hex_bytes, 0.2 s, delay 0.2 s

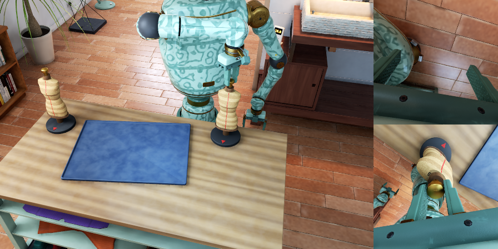R 168 731 1115, 0 100 0, -81 0 -59, 27. L 411 1400 1615, 0 100 0, 98 0 -21, 110. Base. Camera 1862, 0 65 76, 100 0 0

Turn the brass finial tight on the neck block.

7FF8008067FF803D7AC89800800800800800800000800800800
